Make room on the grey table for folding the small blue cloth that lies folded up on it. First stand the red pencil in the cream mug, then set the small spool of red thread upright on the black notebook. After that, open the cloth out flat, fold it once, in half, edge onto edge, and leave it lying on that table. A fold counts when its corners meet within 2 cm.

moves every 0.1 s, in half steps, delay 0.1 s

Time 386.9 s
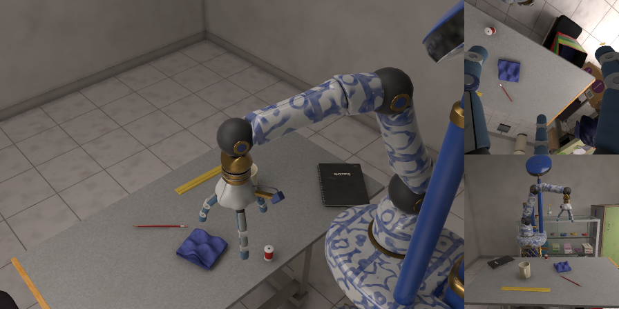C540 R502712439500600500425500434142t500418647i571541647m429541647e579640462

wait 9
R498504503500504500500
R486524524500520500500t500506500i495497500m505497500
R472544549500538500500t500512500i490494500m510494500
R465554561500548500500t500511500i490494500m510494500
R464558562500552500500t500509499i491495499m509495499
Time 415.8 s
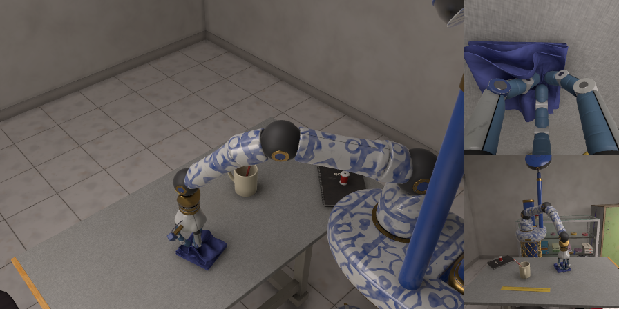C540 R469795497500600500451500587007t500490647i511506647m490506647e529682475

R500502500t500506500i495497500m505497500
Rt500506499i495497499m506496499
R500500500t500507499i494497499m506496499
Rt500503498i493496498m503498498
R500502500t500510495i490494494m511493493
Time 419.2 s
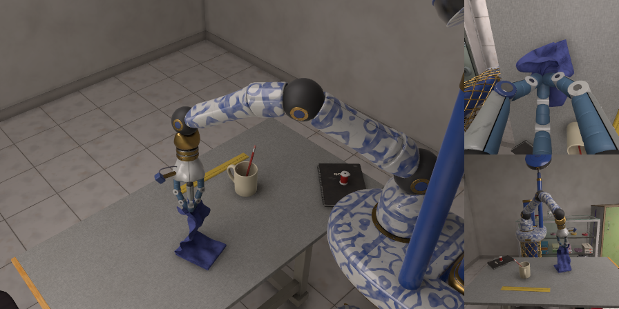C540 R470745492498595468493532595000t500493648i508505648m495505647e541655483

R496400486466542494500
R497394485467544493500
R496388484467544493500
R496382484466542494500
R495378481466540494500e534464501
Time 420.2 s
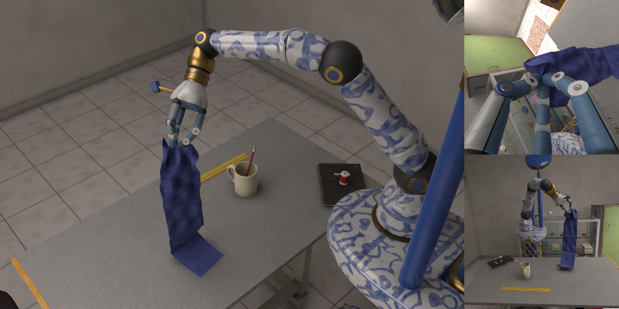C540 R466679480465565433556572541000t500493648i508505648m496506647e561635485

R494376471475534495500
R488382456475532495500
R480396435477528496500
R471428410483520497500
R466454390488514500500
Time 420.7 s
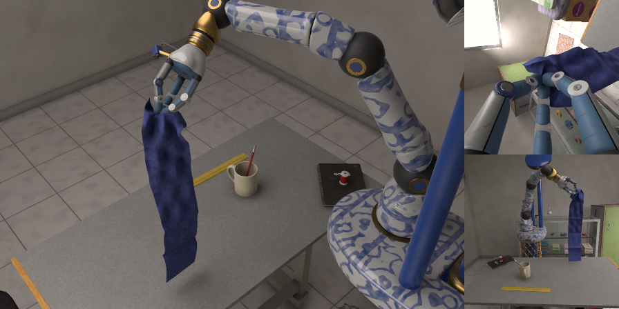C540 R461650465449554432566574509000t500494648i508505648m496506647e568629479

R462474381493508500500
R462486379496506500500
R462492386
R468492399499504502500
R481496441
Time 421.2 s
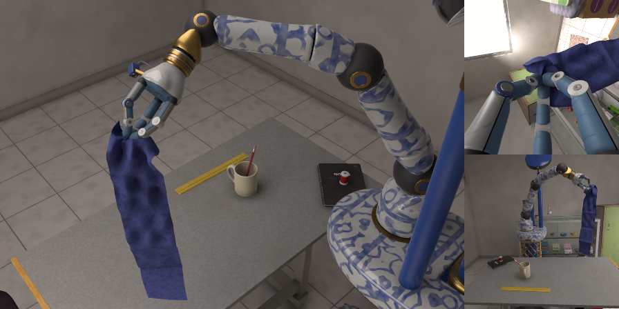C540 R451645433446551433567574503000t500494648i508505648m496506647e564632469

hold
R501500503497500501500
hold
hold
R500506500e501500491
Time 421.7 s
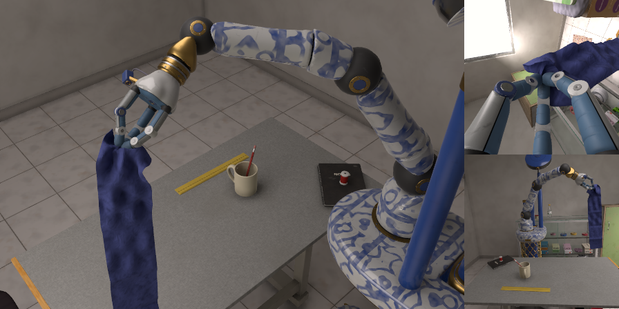C540 R450645431445550433566575502000t500493648i508505648m496506647e564632468

R502540504504500498500
R507576508508500493500
R520594525513500489500
R535594543520500486500
R551574564524500482500
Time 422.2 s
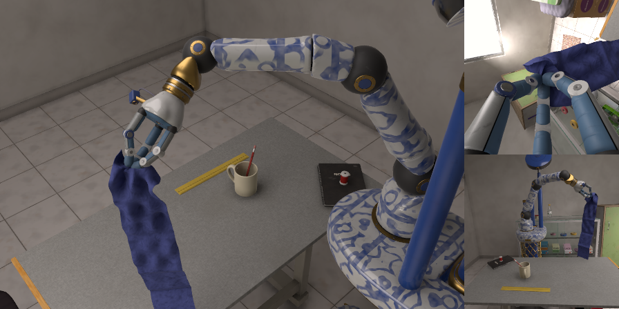C540 R454665437449560438572569508000t500493648i508505648m496506647e567629467

R565548579526500478500
R572538588527500477500
R573536590529500478500
R570544587526500478500
R567554585523500481500
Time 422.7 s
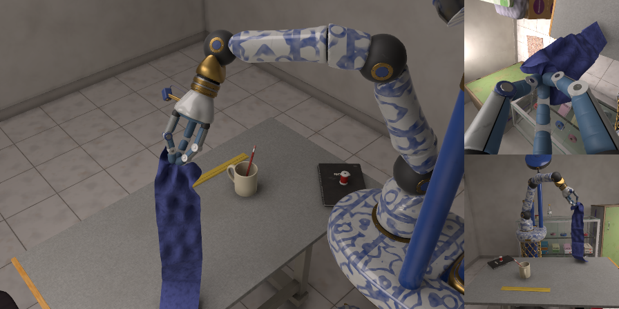C540 R476680462464583457584549523000t500494648i508505648m496506647e577625470

R561566579518500485500
R559576573514498487500
R558582571513498489500
R555582569512500491500
R555582569510500490500
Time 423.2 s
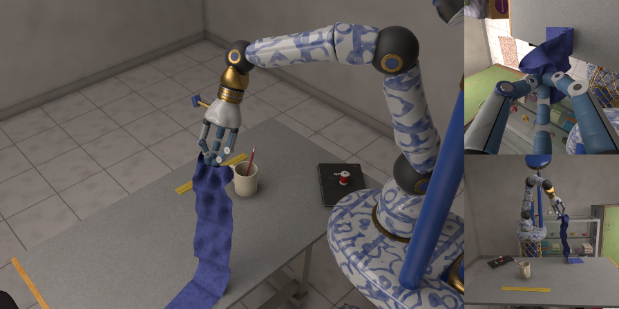C540 R491699480472590466588538529000t500493648i508505648m496506647e582623473

R555584569510500490500
R555586569511500493500
R553582568511500493500
R553582568509500492500
R553584568510500490500e471512511
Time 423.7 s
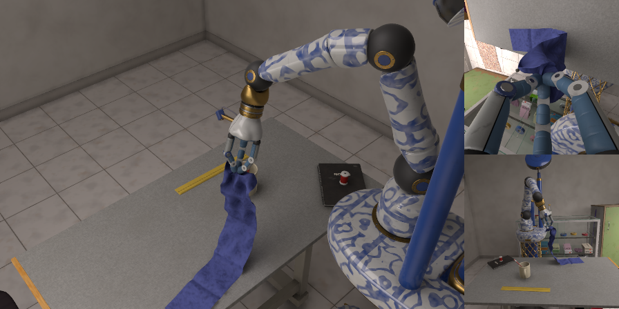C540 R508726502480595475591528532000t500493648i508505648m496506647e579624477

R555584569512500491500
R556584567511500493500
R556584567509502492500
R555584569509502492500
R553584568511500493500
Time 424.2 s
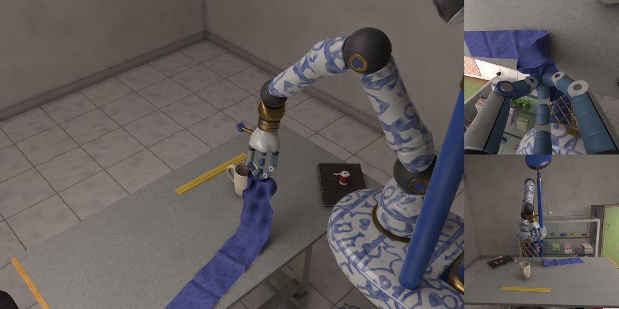C540 R522747519487598483593519533000t500493648i508505648m496506647e569630485

R554584566512500491500
R554582566511500493500
R553584568511500493500
R555584569511500493500
R554584566511500493500
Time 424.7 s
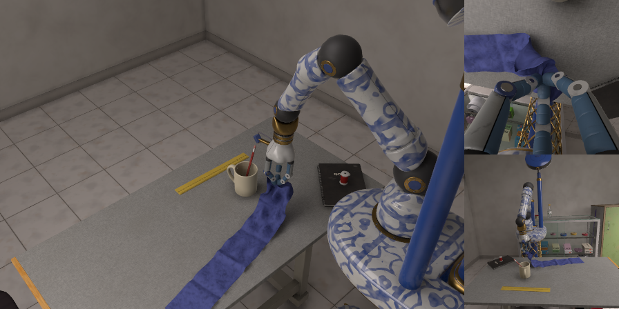C540 R538771538494600492593508535000t500493648i508505648m496506647e559642500

R553582568511500493500
R555580569511500493500
R553568568509500496500
R551552564506500497500
R543534553
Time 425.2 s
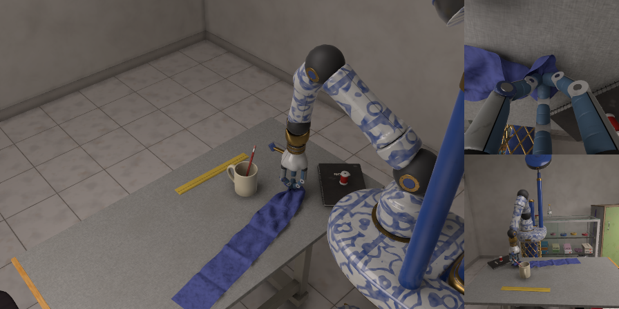C540 R553791556500600499594500535000t500493648i508505648m496506647e557657518

R531520539
R517508519
hold
R500498500
hold
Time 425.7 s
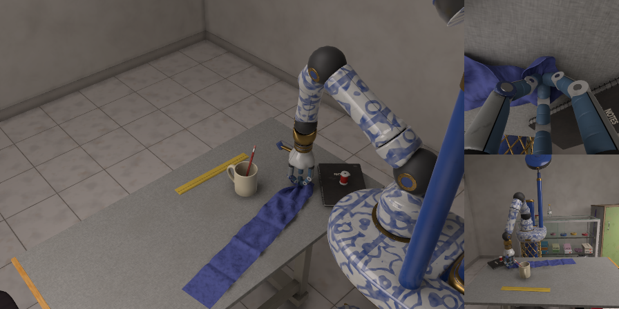C540 R558794562500600500594500535000t500493648i508505648m496506647e560660523

hold
hold
R496468495502500501500
R493434492506498501500
R492404486509496501500
R490384485509496501500
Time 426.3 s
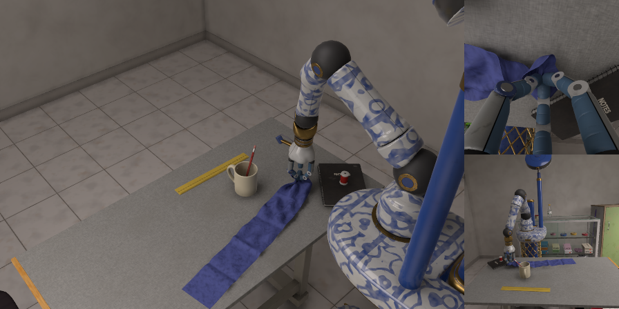C540 R556781560499600504593499537000t500493648i508505648m496506647e561649514

R489374487511496502500
R488372484511496502500
R488372484509496501500
R488370484509496501500
R488372484509496501500
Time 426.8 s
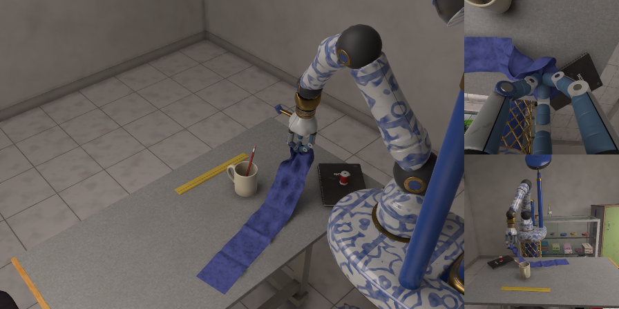C540 R553746556496599514591498540000t500493648i508505648m496506647e573629489

R487370483510496499500
R487370483510496499500
R487370483509496501500
R487370483509496501500
R485370482509496501500
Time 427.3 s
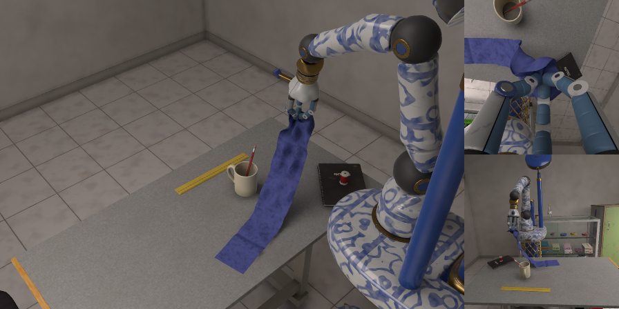C540 R549710551494597523590495544000t500493648i508505648m496506647e599618477

R484370484507498500500
R484370484507498500500
R485372482509498501500
R486378480509498501500
R491424488
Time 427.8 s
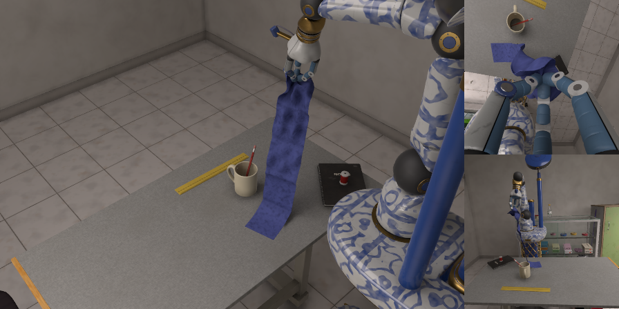C540 R545673546492595531588493546000t500493648i508505648m496506647e614618477

R495474497
hold
hold
hold
R492444491502498501500
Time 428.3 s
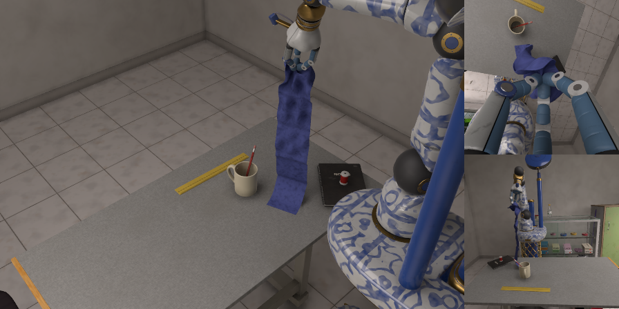C540 R545672546492595531589492546000t500493648i508505648m496506647e614618477

R482390478506496501500
R477376468506498501500
R467390460504498500500
R451448444502498497500
R439510426497498494500
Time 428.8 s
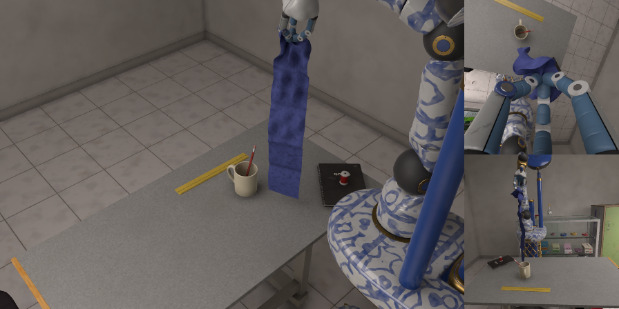C540 R536646536491594534587491548000t500493648i508505648m496506647e606618475

R433550420494500494500
R433572420492500493500
R432572417492498493500
R428562412491498495500
R428562412490500497500e441512470
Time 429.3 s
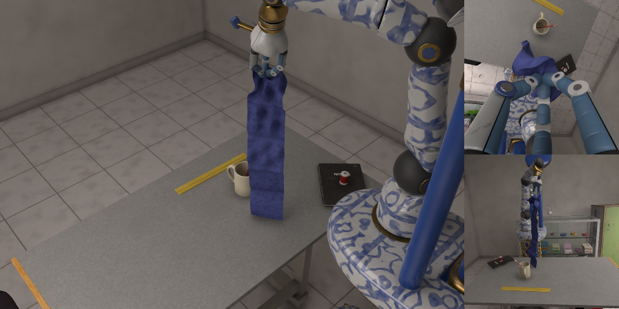C540 R515665510498596527586488549000t500493648i508505648m496506647e595619471

R431568416491500495500
R436576419493498496500
R439584426494498499500
R442588429493500500500
R442590429494500499500
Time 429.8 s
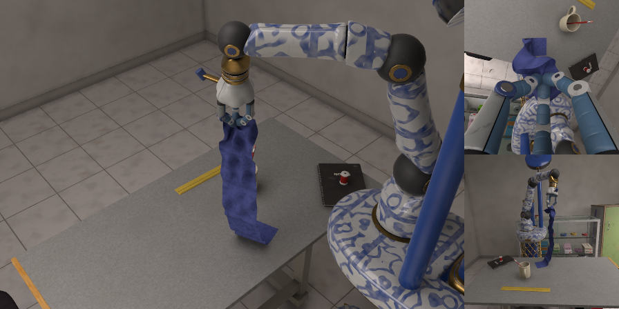C540 R499685491501598522586488550000t500493648i508505648m496506647e579624462

R442590429494500499500
R443590430493500500500
R443590430493498500500
R442590429494498499500
R441592431494500499500
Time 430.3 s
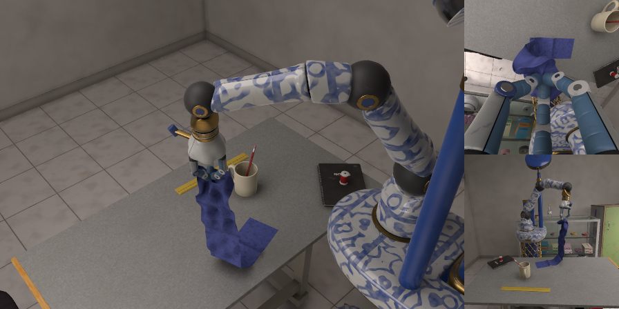C540 R483711471503598517585488551000t500493648i508505648m496506647e561636454

R442590432493500500500
R443590430493500500500
R442592432494500499500
R447598439494500499500
R463600460493502500500
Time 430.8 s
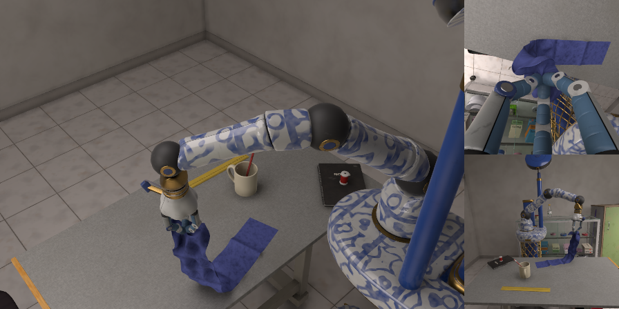C540 R467737452506599512585489551000t500493648i508505648m496506647e543656447

R506584513494504503500
R550562566496506502500
R574544591496508502500
R577540598496508502500
R577542598496508502500
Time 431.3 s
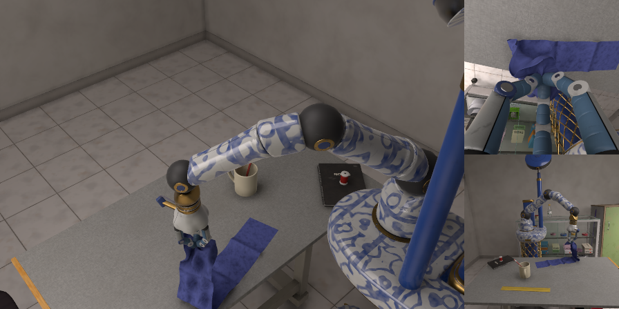C540 R480755467505600507588492546000t500493648i508505648m496506647e546651453

R577546595496510502500
R574556591496512502500
R570562587494512503500
R560556572493510505500
R547544555494508506500
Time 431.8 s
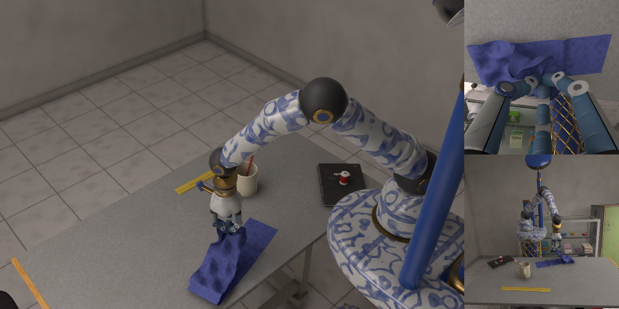C540 R499770491501600501593498537000t500493648i508505648m496506647e547646467

R524524530
R507506511500502500500
hold
hold
hold
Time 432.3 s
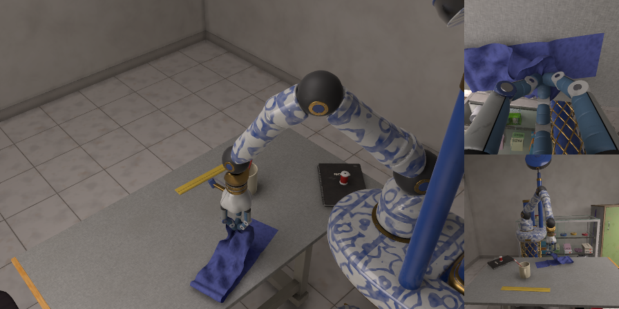C540 R503773495500600500594500535000t500493648i508505648m496506647e547646471

hold
R512516516500496500500
R527532534500490500500
R536542546500488500500
R542546552500486500500
R542548552500486500500
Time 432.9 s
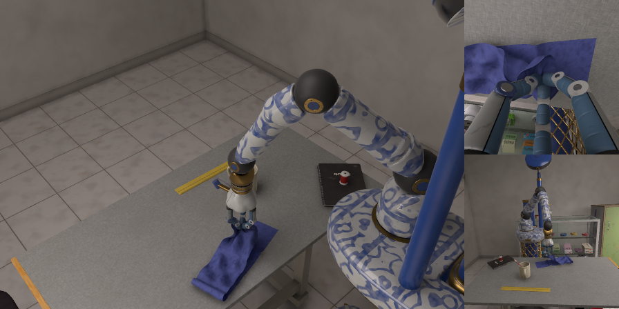C540 R509781503501600501591499542000t500493648i508505648m496506647e545650480

R538546550500488500500
R529542538499492502500
R520538525
R512530516500498500500
R506524510
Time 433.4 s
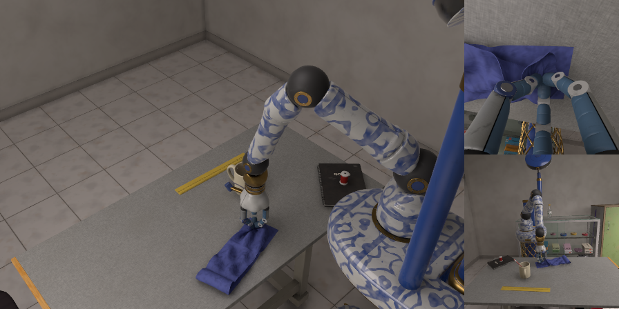C540 R517793513500600500587500549000t500493648i508505648m497506647e543656492

R501512505
hold
hold
hold
R503486499500506500500
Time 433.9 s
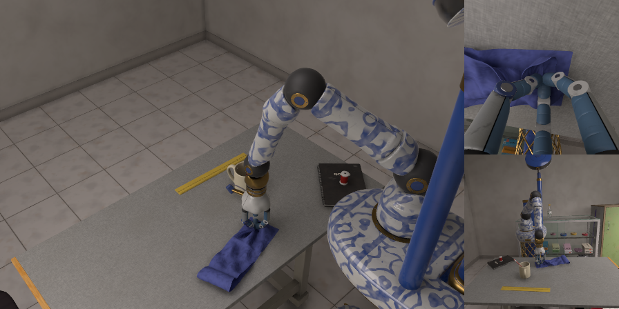C540 R517795514500600500587500549000t500493648i508505648m497506647e542658493

R504474500500516500500
R506484501500528500500
R508502502500534500500
R506516501500524500500
R503520499
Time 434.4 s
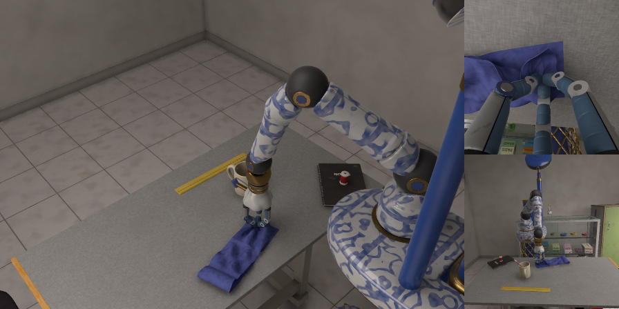C540 R519793514500600500596500529000t500493648i508505648m497506647e543656492

R501514498
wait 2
Rt500530479m531478469
Rt500519486i475485479m521484480
Rt500497495i497498493m499496494
Rt500482499i513507499m482506500
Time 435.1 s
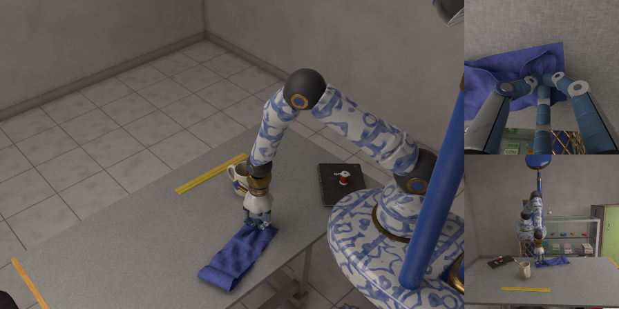C540 R519795514500600500596500528000t500492646i508504647m496506646e542657492

Rt500480500i516510500m479508501
Rt500481501i518511502m478510502
Rt500492501i509505501m490505501
Rt500499500i503502500m497502500
Rt500501500i498499500m502500500
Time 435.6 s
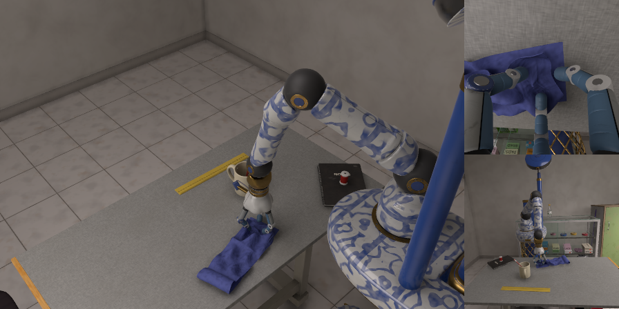C540 R519795514500600500596500529041t500472646i524514646m475514646e542657492

Rt500507498i490494497m510495497
Rt500512495i483490493m516491493
Rt500513495i484491492m516491492
Rt500495502i507504503m494504503
Rm488507506
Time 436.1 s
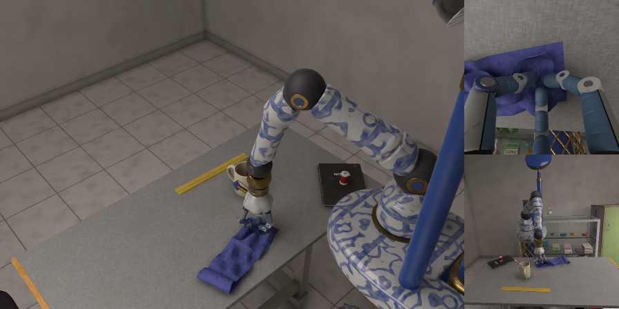C540 R519795514500600500596500529011t500483642i510506641m489506641e542657492

R500494500t500489504i514508506m486508506
R500474500500496500500t500490502i512507502m488506502
R501460498500488500500t500487500i513507500m487507500
R502464497500470500500t500485500i514508500m487508500
R500474496500454500500
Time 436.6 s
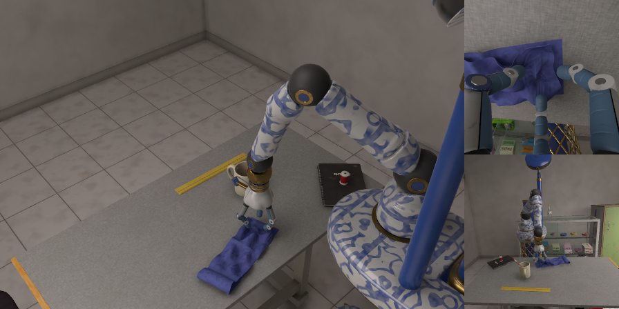C540 R519789514500600500592500540058t500462647i532518647m468518646e545652490

R501482494500450500500
R501488494500450500500
R501490494501448498500
R500492493500448500500m499500500
R500492493500450500500
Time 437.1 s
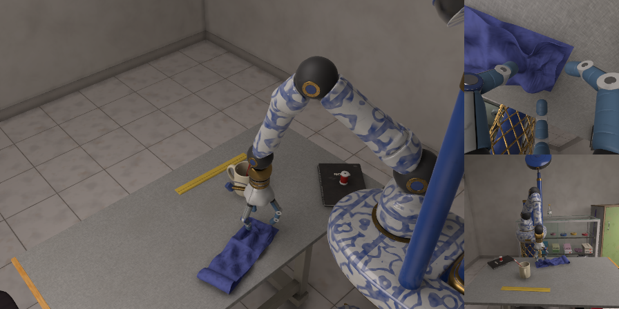C540 R519785512500600500561500579070t500457647i537521647m463522646e548649492

R501492494500456500500
R502494497500474500500
hold
R500500500
R500500500500500500500
R498504499500502500500
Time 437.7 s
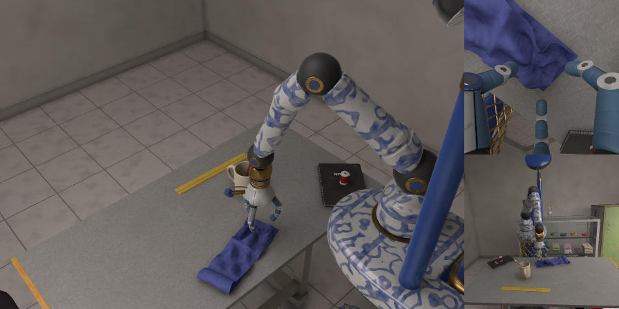C540 R519784511500600501543499590070t500457647i537521647m463521646e550648492

R496520500500508500500
R491536499500512500500
R491542499500508500500
R496538500500504500500
R500532500
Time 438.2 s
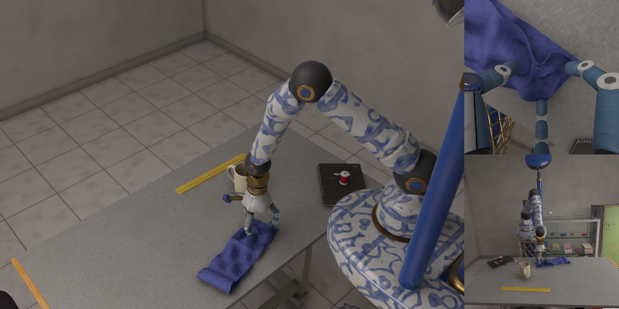C540 R518793511501600501549499587070t500457647i537521647m463521646e544655494

R500524500
R500512500
hold
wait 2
R500500500
R500502500
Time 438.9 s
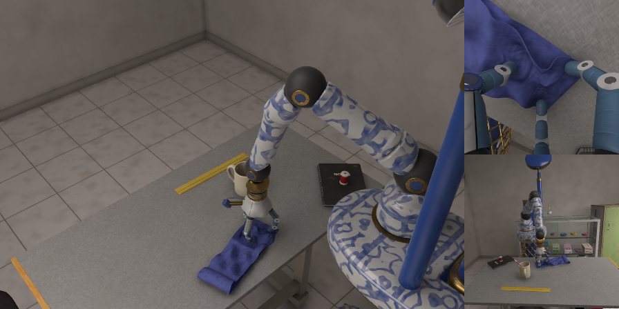C540 R518796511500600501549499587070t500457647i537521647m463521646e543657495

hold
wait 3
R500502500
hold
R500502500
R502504501
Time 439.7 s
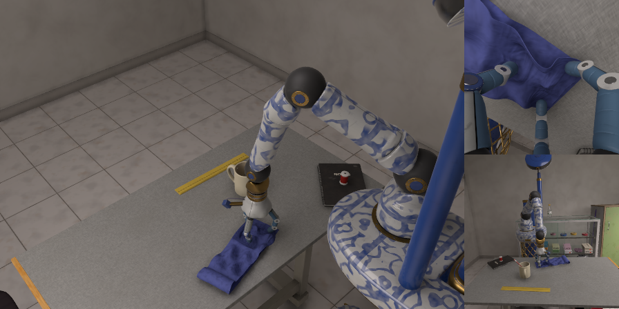C540 R518797511500600501549499587070t500457646i537521646m463521646e543658495

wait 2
Rt500497500i503502500m496503500
R503502499498502499500t500490500i509506500m490506500
R506502501498504499500t500487500i511507500m488508500
R505502503500506500500t500488500i512508500m489507500
R505504503500506500500t500494500i510506500m491506500
R508502502t500499500i508505500
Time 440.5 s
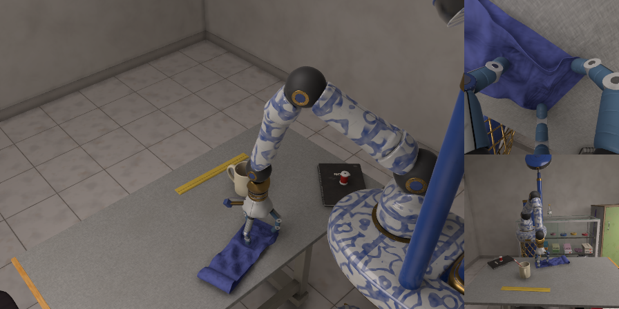C540 R519797511500600500552499585094t500444647i548528646m454527646e543658495

R509502501497504501500t500501500i501500500m499500500
R506502501499506502500t500507500i489494500m510494500
R506502501500506500500t500516499i477486498m522487498
Rt500524496i469482493m531481493
Rt500520497i476486494m525485494
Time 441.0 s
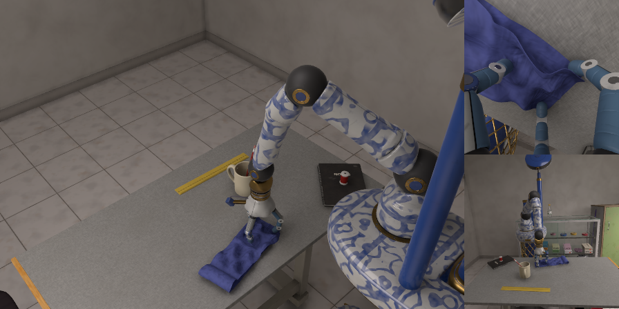C540 R520797511500600500556500583060t500458646i531518645m469518645e543658496

Rt500514498i487492497m514492497
Rt500507500i497498501m504498501
Rt500502501i502501503m498501503
Rt500500502i503502503m497502503
Ri503502503m497502503
R500500500m497501502
